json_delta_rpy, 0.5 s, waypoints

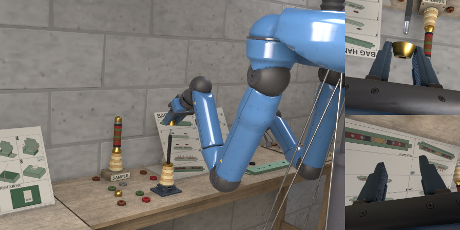R 522 -299 128, 58 33 -74, -50 87 0, 52. L 552 86 286, 71 -15 -69, 20 98 0, 35. Base. Camera -514 1198 622, 68 -71 -20, -71 -70 8

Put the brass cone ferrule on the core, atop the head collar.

{"right": {"position": {"x": 0.2, "y": -0.3, "z": -0.2}}, "left": {"position": {"x": 1.0, "y": -0.4, "z": -95.7}, "grip": 0.32}, "base": {"forward": 0.1, "left": 0.1, "turn_left": 0.0}}
